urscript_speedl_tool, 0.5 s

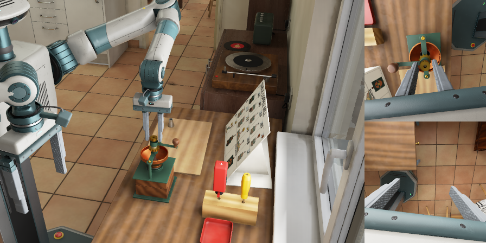R -308 619 694, 0 100 0, -36 0 -93, 128. L -95 840 1208, 0 100 0, -99 0 14, 36. Base. Camera 1080, 0 54 84, 100 -1 0

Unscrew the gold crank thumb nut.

speedl(in_tool([0.000, 0.000, 0.000, 0.00, 0.00, 0.00]), a=5) # right
rq_move(0) # right
speedl(in_tool([0.000, 0.000, -0.001, -0.01, 0.00, 2.08]), a=5) # left
rq_move(184) # left
set_base([0.000, 0.000, 0.000])
